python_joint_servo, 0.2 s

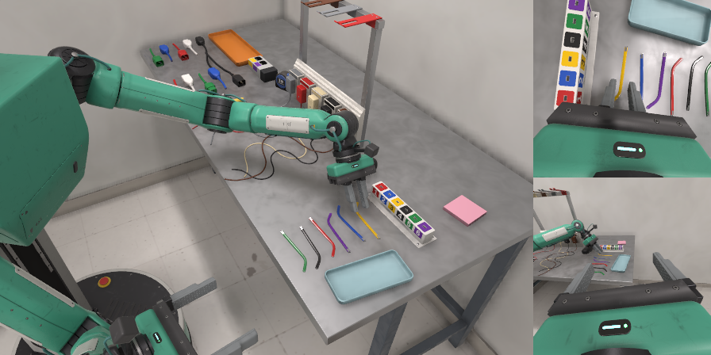R joints 26 -6 29 123 61 -94 133, 593 -246 233, 70 71 -7, 71 -69 13, 110. L joints 58 26 -41 63 -112 74 -37, 806 205 35, 32 -47 -82, -83 -56 -1, 22. Torso joints 566. Camera 724 -546 783, -15 73 -67, 98 18 -3
right.servo_j([0.458, -0.097, 0.502, 2.139, 1.068, -1.635, 2.318])
right.gripper.move(0.110)
left.servo_j([1.004, 0.449, -0.713, 1.106, -1.947, 1.290, -0.650])
left.gripper.move(0.022)
torso.move(0.566)

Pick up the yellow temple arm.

left.servo_j([0.994, 0.436, -0.720, 1.086, -1.954, 1.265, -0.661])
